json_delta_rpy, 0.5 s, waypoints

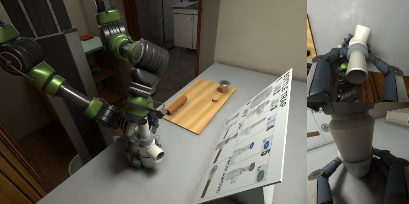R 529 109 30, 95 -9 -31, -10 -100 0, 67, tips 0 -43 145, 12 42 146, -12 41 146. L 527 109 137, 0 0 -100, 32 -95 -1, 44, tips 0 31 145, 12 -31 146, -12 -30 146. Base. Camera 890 -50 544, -70 40 -59, 55 83 -10

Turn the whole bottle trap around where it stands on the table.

{"right": {"position": {"x": 0.1, "y": -0.2, "z": -0.1}, "grip": 0.54, "thumb": {"thumb_x": 0.0, "thumb_y": -0.3, "thumb_z": 0.0}, "index": {"index_x": 0.0, "index_y": 0.4, "index_z": 0.0}, "middle": {"middle_x": 0.0, "middle_y": 0.2, "middle_z": 0.0}}, "left": {"position": {"x": -0.2, "y": -0.1, "z": 0.2}, "rotation": {"roll": -0.5, "pitch": -0.1, "yaw": -49.7}, "grip": 0.24, "thumb": {"thumb_x": 0.0, "thumb_y": -9.9, "thumb_z": -2.1}, "index": {"index_x": 0.0, "index_y": 7.4, "index_z": -1.4}, "middle": {"middle_x": 0.0, "middle_y": 6.2, "middle_z": -1.2}}, "base": {"forward": 0.2, "left": 0.1, "turn_left": 0.0}}
